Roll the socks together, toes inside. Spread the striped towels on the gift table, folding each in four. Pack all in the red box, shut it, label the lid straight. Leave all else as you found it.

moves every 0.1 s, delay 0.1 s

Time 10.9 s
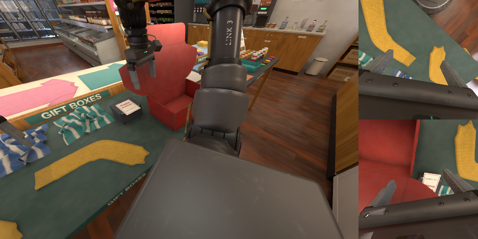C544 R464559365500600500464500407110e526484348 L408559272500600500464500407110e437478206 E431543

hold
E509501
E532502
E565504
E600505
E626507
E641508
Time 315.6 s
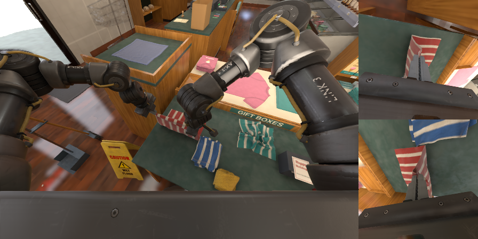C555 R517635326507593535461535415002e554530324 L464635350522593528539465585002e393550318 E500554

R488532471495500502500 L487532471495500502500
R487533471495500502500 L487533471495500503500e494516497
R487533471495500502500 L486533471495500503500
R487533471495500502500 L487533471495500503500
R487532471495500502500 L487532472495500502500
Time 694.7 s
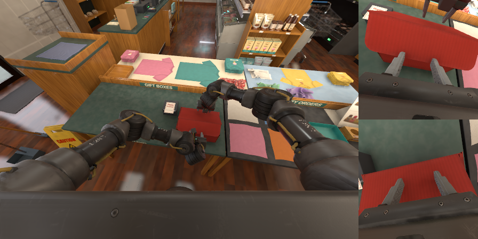C555 R543668385507592539598500482070e582582320 L524663337514555583599500483060e451602311 E500554

Re504508503 Le492523499
Re504509503 Le491526498
Re504510503 Le491530497
Re504510503 Le492531496
Re503510503 Le493531495
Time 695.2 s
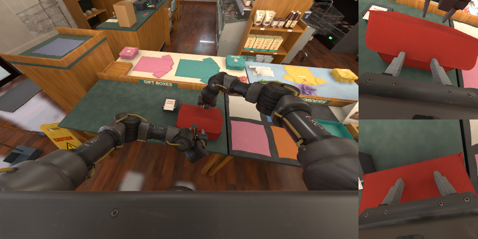C555 R543658385507592539598500483070e584576321 L524653337514555582599500483060e446604310 E500554

Re503509503 Le495531495
Re502509502 Le496529494
Re501509502 Le497527495
Re501508502 Le498524495
Re501506502 Le499520496
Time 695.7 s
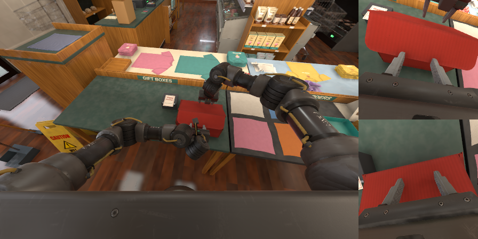C555 R543647385507592539598500483070e586570323 L524643337514555582599500483060e443608307 E500554

R500501500e500505501 L500501500e500515497
Re500504501 Le500510498
hold
hold
hold
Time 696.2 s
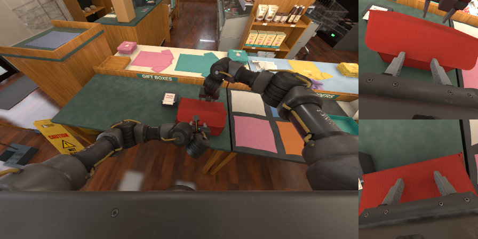C555 R543643385507592539598500483070e586568323 L524639337514555583599500483060e443611305 E500554

R499501504501500500500
R499502510
R498504516502500500500
R497506519503500499500
R497507520504500499500
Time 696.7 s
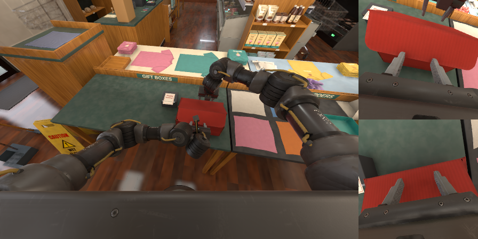C555 R543644389507591540598500483070e584568323 L524639337514554583599500483060e443611306 E500554

R497508520504500499500
R498509521504501500500
R498510521504500500500
R497512519505500499500
R496513514505500499500
